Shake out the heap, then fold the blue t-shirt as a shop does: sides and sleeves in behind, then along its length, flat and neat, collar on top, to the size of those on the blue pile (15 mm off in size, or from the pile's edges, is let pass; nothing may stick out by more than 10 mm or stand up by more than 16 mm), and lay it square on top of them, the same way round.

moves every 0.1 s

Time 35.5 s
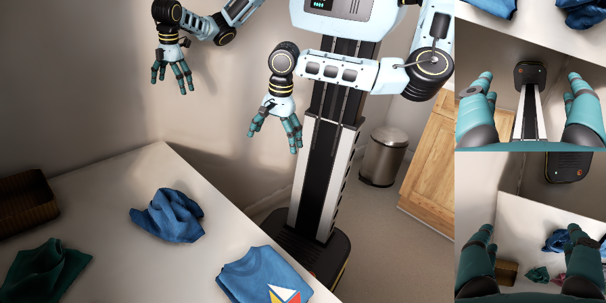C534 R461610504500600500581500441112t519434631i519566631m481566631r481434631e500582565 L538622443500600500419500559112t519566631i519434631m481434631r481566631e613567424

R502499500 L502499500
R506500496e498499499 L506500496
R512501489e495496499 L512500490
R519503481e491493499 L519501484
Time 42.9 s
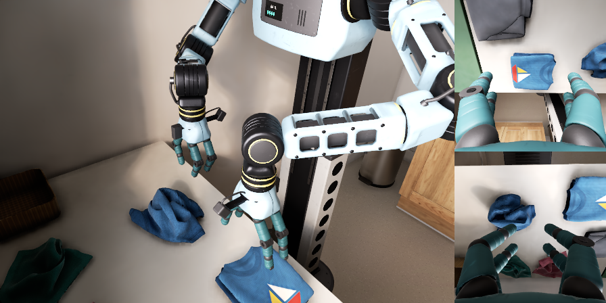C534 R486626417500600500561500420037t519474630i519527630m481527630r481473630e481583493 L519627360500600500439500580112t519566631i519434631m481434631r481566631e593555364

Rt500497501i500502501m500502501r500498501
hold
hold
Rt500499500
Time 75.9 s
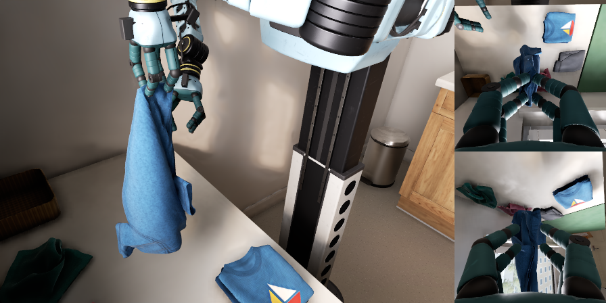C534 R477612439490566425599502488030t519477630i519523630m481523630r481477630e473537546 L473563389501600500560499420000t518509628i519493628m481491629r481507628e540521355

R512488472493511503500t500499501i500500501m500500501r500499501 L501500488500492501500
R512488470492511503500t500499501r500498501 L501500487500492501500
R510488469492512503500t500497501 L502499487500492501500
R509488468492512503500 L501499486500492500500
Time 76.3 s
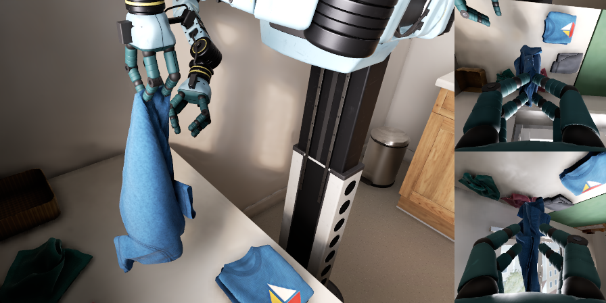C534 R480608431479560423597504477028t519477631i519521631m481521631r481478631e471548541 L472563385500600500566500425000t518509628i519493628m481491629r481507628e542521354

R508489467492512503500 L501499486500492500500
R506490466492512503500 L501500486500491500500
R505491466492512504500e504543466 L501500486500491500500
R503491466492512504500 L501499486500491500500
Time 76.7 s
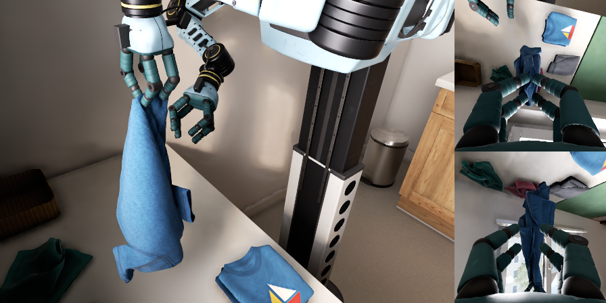C534 R481604418465551421592504462030t519477631i519522631m481522631r481477631e472563531 L472563380500600500574500433000t518509628i519493628m481491629r481507628e543521353

R502491466492512504500 L501499486500492500500
R500492466492512503500 L501499486500492501500
R499493467492511503500 L501500487500492501500
R498494468493510503500 L501500488500492501500
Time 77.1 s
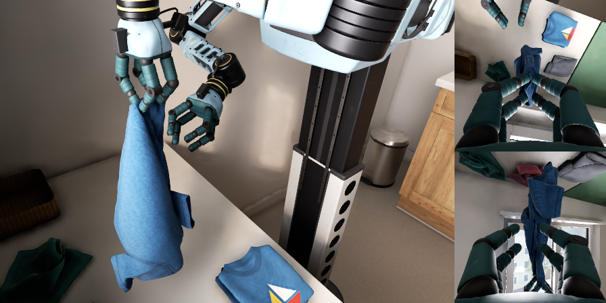C534 R481602407452542423586503449030t519477631i519522631m481522631r481477631e475576519 L472563375500600500580500440000t518509628i519493628m481491629r481507628e544521352

R497495470493510503500 L501499489500492500500
R496496472494509502500 L501499490500493500500
R495497474494509502500 L501499491500494500500
R495497477495508502500 L501500492500495500500
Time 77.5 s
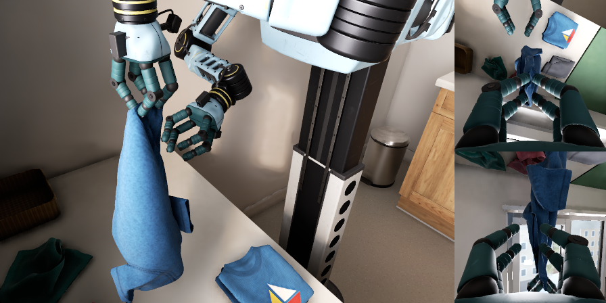C534 R479600398444536425580502440030t519477631i519522631m481522631r481477631e480583507 L472563372500600500584500446000t518509628i519493628m481491629r481507628e545521351

R495498480495506502500 L501500493500495500500
R497498487497504501500 L501499495
L501499498
hold
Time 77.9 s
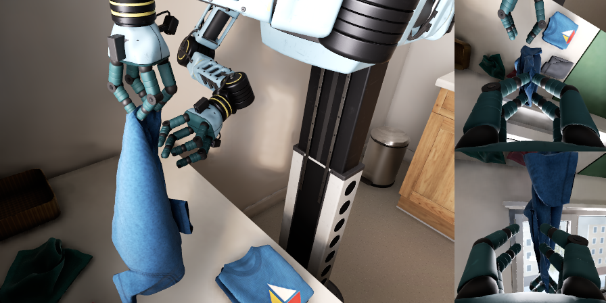C534 R477600391438531428576500435030t519477631i519522631m481522631r481477631e482585501 L472563369500600501587500451000t518509628i519493628m481491629r481507628e545521351

hold
hold
hold
R501500501
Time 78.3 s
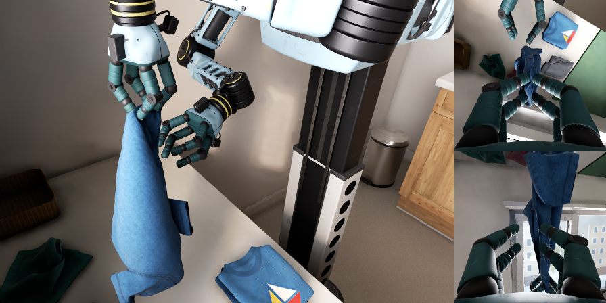C534 R477599391438531428576500435030t519477631i519522631m481522631r481477631e482585501 L472563370500600500587500451000t518509628i519493628m481491629r481507628e545521351

R501500502 L502499502
hold
hold
L501499501
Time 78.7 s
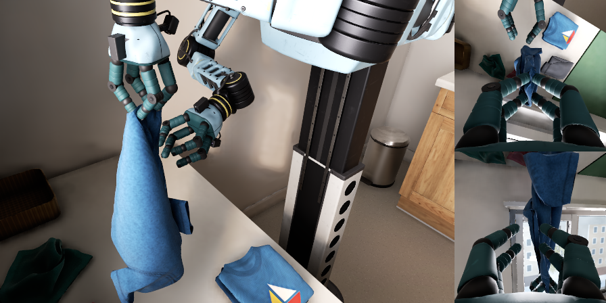C534 R477600392438531428576500435030t519477631i519522631m481522631r481477631e482585502 L472563370500600500587500451000t518509628i519493628m481491629r481507628e545521351

hold
hold
hold
hold
hold
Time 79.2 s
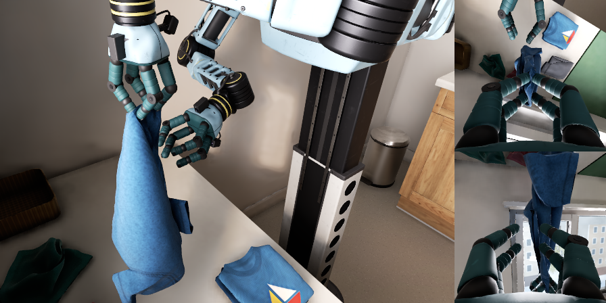C534 R477600392438531428576500435030t519477631i519522631m481522631r481477631e482585502 L472563370500600501587500451000t518509628i519493628m481491629r481507628e545521351

hold
hold
hold
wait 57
R498501497t500503500i500498500m500498500r500502500
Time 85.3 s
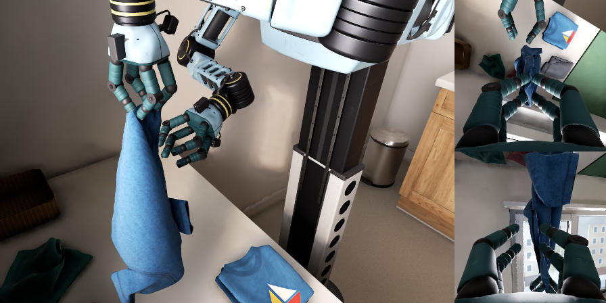C534 R477600392438531428576500435030t519477631i519522631m481522631r481477631e482585502 L472563370500600501587500451000t518509628i519493628m481491629r481507628e545521351

R496502494t500504499i500493498m500493498r500506498
R493504490500501500500t500502500i500498500m500498500r500502500
R492504488
R490505486
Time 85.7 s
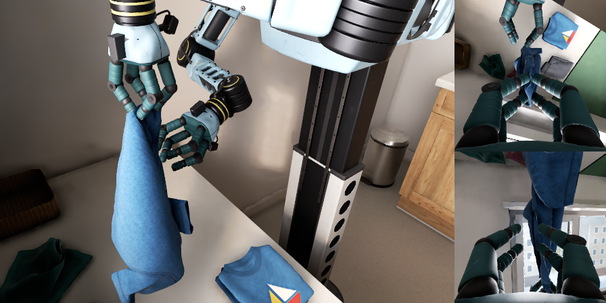C534 R475601389437531429575500434024t519479631i519519631m481519631r481480631e482586499 L472563370500600500587500451000t518509628i519493628m481491629r481507628e545521351

R490505485
R489505485500501500500i500501500m500501500
R489505485e497498485
R489505485500501500500e497498484
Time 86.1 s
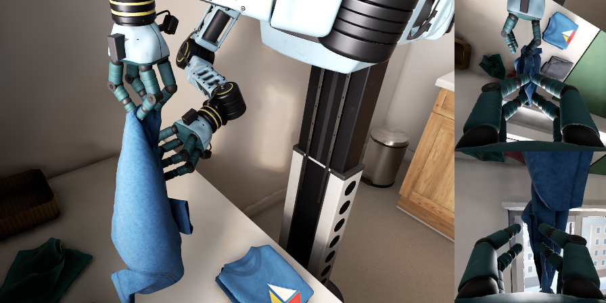C534 R471603383437531429575500433025t519479631i519520631m481520631r481480631e482586495 L472563370500600500587500451000t518509628i519493628m481491629r481507628e545521351

R489505485e497497485
R489505486500501500500
R490503487
R492503490500501500500
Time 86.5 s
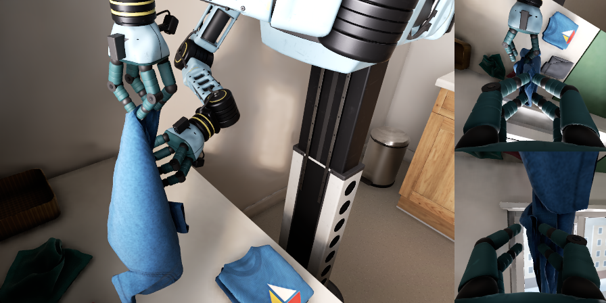C534 R467605378436531430574500433025t519479631i519521631m481521631r481479631e482585490 L472563370500600500587500451000t518509628i519493628m481491629r481507628e545521351

R494502492
R496501495
hold
hold
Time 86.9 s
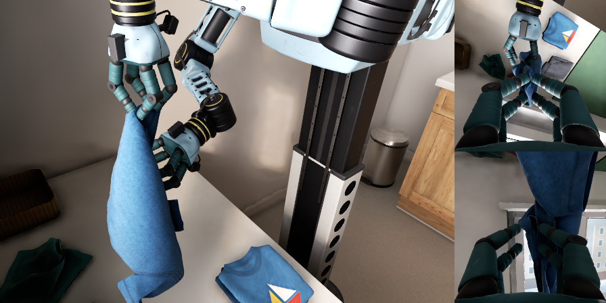C534 R465605376435531430573500432025t519479631i519521631m481521631r481479631e482585488 L472563370500600501587500451000t518509628i519493628m481491629r481507628e545521351

hold
hold
hold
hold
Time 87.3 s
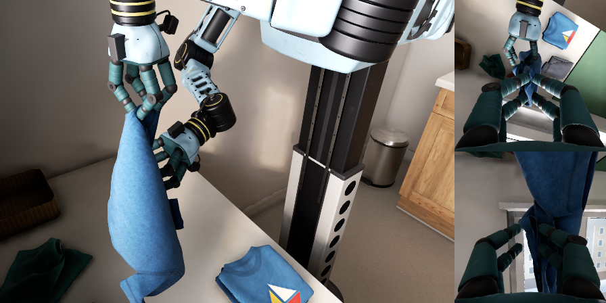C534 R465605376435531430573500432025t519479631i519521631m481521631r481479631e482585488 L472563370500600501587500451000t518509628i519493628m481491629r481507628e545521351

hold
hold
hold
hold
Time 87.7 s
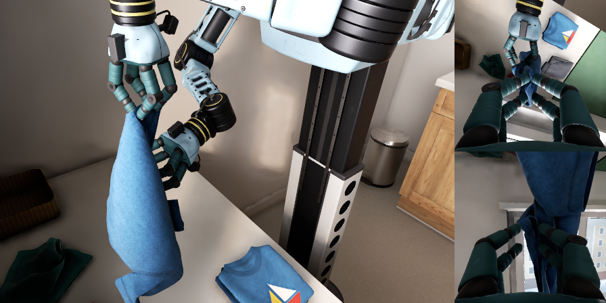C534 R465605376435531430573500432025t519479631i519521631m481521631r481479631e482585488 L472563370500600501587500451000t518509628i519493628m481491629r481507628e545521351

hold
hold
hold
hold
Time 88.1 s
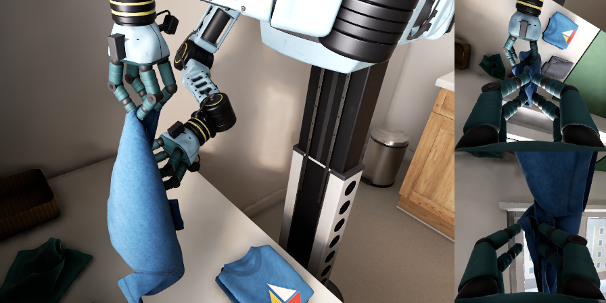C534 R465605376435531430573500432025t519479631i519521631m481521631r481479631e482585488 L472563370500600501587500451000t518509628i519493628m481491629r481507628e545521351

hold
hold
hold
hold
hold
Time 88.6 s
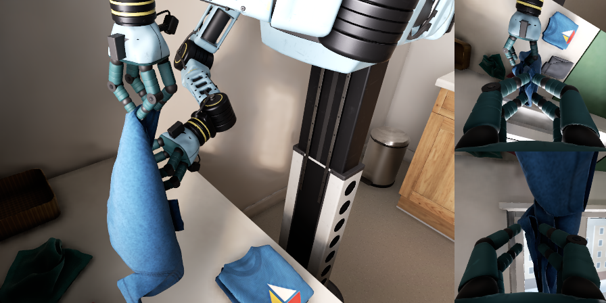C534 R465605376435531430573500432025t519479631i519521631m481521631r481479631e482585488 L472563370500600501587500451000t518509628i519493628m481491629r481507628e545521351

hold
hold
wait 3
R500500501498498502500t500494500i500506500m500507500r500493500
R500501501496496503500
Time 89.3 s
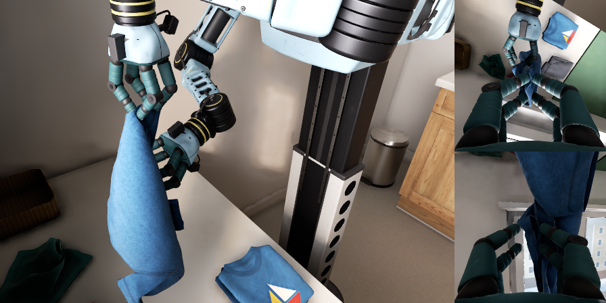C534 R465605376436530429574500433031t519476631i519523631m481524631r481477631e482585488 L472563370500600501587500451000t518509628i519493628m481491629r481507628e545521351

R500502502494494504500t500495500m500505500
R500502502493493505500i500503500r500498500
R499502503492492506500
R499501502491491506500
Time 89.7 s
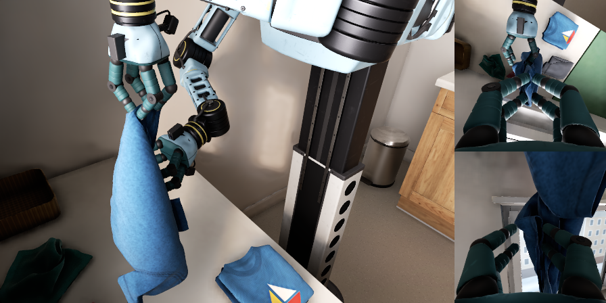C534 R465606376440521423579499438038t519473631i519527631m481527631r481473631e481584492 L472563370500600501587500451000t518509628i519493628m481491629r481507628e545521351

R498502503490490506500
R499502502489489506500
R499503503490489507500
R499502502490490507500
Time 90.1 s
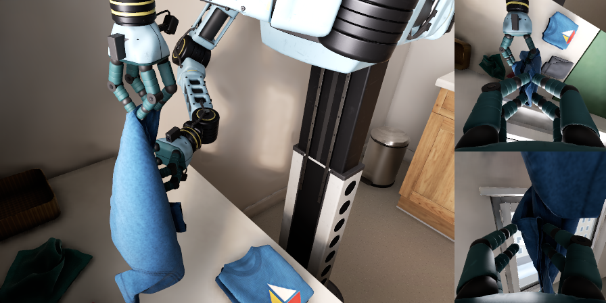C534 R464606376450506414586498449038t519473631i519527631m481527631r481473631e479584496 L472563370500600501587500451000t518509628i519493628m481491629r481507628e545521351

R499502502491490506500
R500502502491491506500
R500502502493492505500
R499501502494493504500
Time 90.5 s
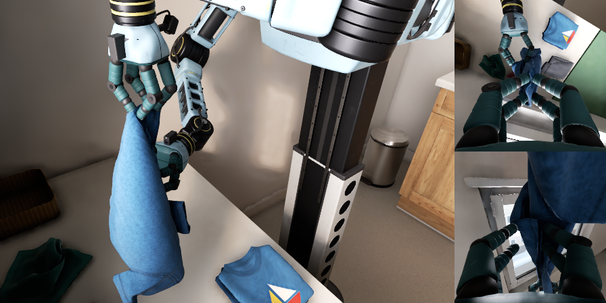C534 R464607376458495410591500457038t519473631i519527631m481527631r481473631e478583497 L472563370500600501587500451000t518509628i519493628m481491629r481507628e545521351

R500500501
hold
R501500500499499501500
hold
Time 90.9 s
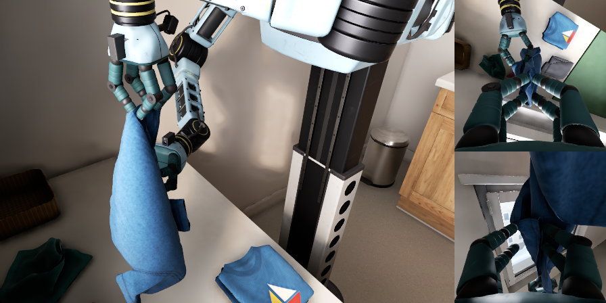C534 R463607376462491408592500461038t519473631i519527631m481527631r481473631e477582497 L472563370500600500587500451000t518509628i519493628m481491629r481507628e545521351

hold
hold
hold
hold
